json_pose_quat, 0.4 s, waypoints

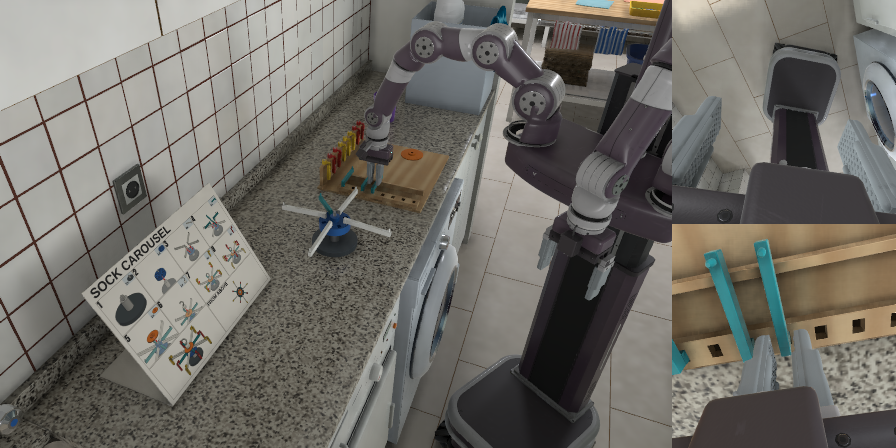R 219 -590 63, 0 0 -100, -50 87 0, 17. L 383 156 280, 0 0 -100, 0 -100 0, 94. Base. Camera 1200 506 971, -48 -64 -59, -80 60 0
{"right": {"position": [0.219, -0.590, 0.063], "rotation": [0.001, -0.256, 0.967, 0.001], "gripper": 0.017}, "left": {"position": [0.383, 0.156, 0.280], "rotation": [0.000, -1.000, 0.000, 0.001], "gripper": 0.094}, "base": [0.000, 0.000, 0.000]}

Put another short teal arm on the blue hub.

{"right": {"position": [0.219, -0.593, 0.040], "rotation": [0.003, -0.261, 0.965, -0.002]}}
